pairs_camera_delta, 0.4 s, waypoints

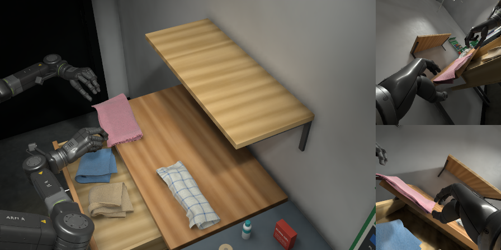R -283 55 1346, 60 10 79, 46 -86 -24, 22, tips 15 28 124, 23 65 125, 6 66 125, -10 40 66, -21 39 60. L -362 -118 1569, 65 75 8, -50 35 80, 60, tips 15 -10 124, 24 -84 125, 7 -84 125, -10 -40 66, -22 -40 60. Base. Camera 1771, -1 -73 -68

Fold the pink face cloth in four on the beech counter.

R: position x=+0 y=+0 z=+0 grip=+1 thumb thumb_x=+0 thumb_y=+0 thumb_z=+0 index index_x=+0 index_y=+1 index_z=+0 middle middle_x=+0 middle_y=+0 middle_z=+0 ring ring_x=+0 ring_y=+0 ring_z=+0 little little_x=+0 little_y=+0 little_z=+0 | L: position x=+59 y=+40 z=-19 rotation rx=+0.0 ry=+7.1 rz=+6.4 grip=+1 thumb thumb_x=+0 thumb_y=+0 thumb_z=+0 index index_x=+0 index_y=+0 index_z=+0 middle middle_x=+0 middle_y=+0 middle_z=+0 ring ring_x=+0 ring_y=+0 ring_z=+0 little little_x=+0 little_y=+0 little_z=+0 | base forward=+0 left=+0 turn_left=+0.0
